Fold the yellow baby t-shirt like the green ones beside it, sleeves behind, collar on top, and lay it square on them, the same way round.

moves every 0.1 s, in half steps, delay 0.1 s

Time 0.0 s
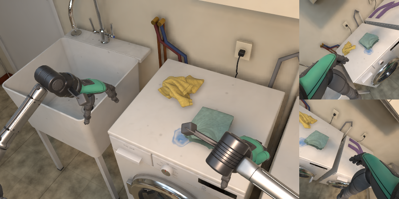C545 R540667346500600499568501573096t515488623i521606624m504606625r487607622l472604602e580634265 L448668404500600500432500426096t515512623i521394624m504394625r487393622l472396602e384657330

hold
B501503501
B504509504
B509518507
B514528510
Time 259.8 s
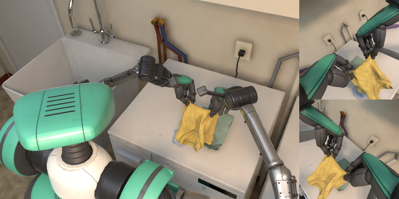C545 R538694416475597504514499599001t517537625i522554627m502553627r487547622l472548610e560668308 L518694429517597482421503439000t518456623i528444626m505446625r487451622l473450609e422692448

R512504491 L512502491e506490500
R510502494 L510504494
R509502495 L509502495
R507504495 L507502495
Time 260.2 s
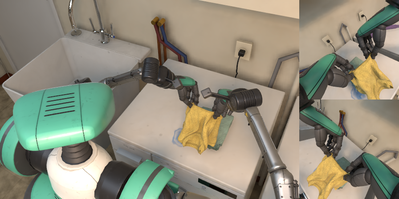C545 R540695414475597504514500599001t517537625i522554627m502553627r487547622l472548610e560668306 L521695428517597482421503438000t518456623i528444626m505446625r487451622l473450609e423690448

hold
L500500500
hold
hold
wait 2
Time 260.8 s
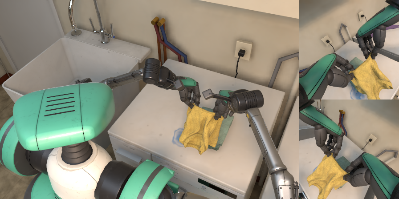C545 R541695414475597504514500599001t517537625i522554627m502553627r487547622l472548610e560668306 L521695428518597482421503439000t518456623i528444626m505446625r487451622l473450609e423691447

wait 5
R500504500502500499500 L500504500
R501508502 L500510500500498500500
R501510502 L501512502
R501510502 L501510502
R501510504 L501510504
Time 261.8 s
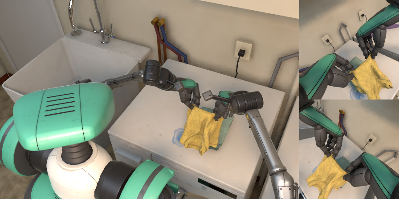C545 R541697414476597505514499599001t517537625i522554627m502553627r487547622l472548610e560669305 L521697428518597482422503438000t518456623i528444626m505446625r487451622l473450609e423692447

R501510504 L501512504
R502510506502500499500 L502512506500498500500
R505510507 L504510505
R506512510 L505510509
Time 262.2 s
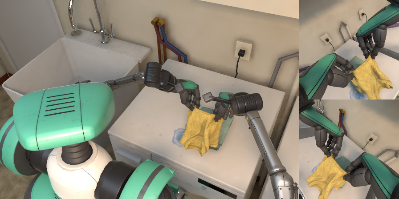C545 R541699416476597505514498599001t517537625i522554627m502553627r487547622l472548610e560669306 L522699429518597482422503437000t518456623i528444626m505446625r487451622l473450609e422693447

R507512512 L507512512
R510512513 L508512516502500499500
R510512515502500499500 L508512516
R509512518 L508512516
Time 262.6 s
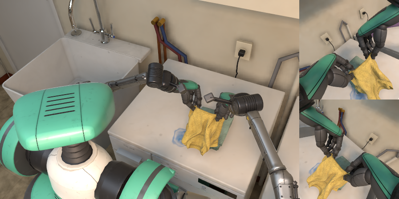C545 R543702418476597505514498599001t517537625i522554627m502553627r488547622l472548610e560669308 L524702432518597483422504437000t518456623i528444626m505446625r487451622l473450609e422694447

R511512517 L508512516
R511512517 L508512516502498499500
R510512515501498497500 L510512515
R510512515 L510512515
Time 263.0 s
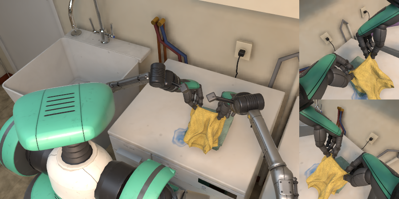C545 R545705422476597506513497599001t517537625i522554627m502553627r487547622l472548610e561670311 L526705435518597484423504437000t518456623i528444626m505446625r487451622l473450609e422695447

R510512515502500499500 L508512516
R508512516 L508512516501500497500
R508512516502500499500 L508514516
R510514515 L508514516502500499500
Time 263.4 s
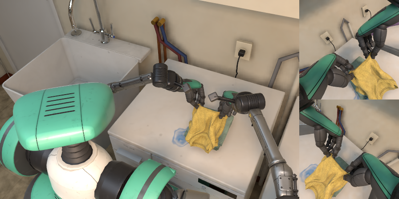C545 R547708426477597507513496599001t517537625i522554627m502553627r488547622l472548610e562670314 L528708439519597485423505437000t518456623i528444626m505446625r487451622l473450609e422696446

R510514515504500499500 L510514515502500499500
R510514515 L510514515502500499500
R510514515 L509514518502500499500
R509514518501500497500 L509514518
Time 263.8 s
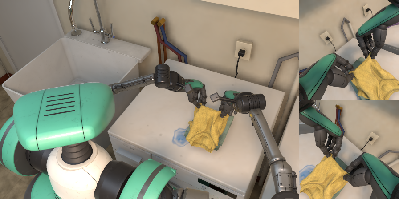C545 R550711429477597508513494599001t517537625i522554627m502553627r488547622l472548610e562671317 L530711442519597486423506437000t518456623i528444626m505446625r487451622l473450609e422697446

R508514516e502496510 L508514516502500499500
R505508509 L506508510
R503500503 L501502504
hold
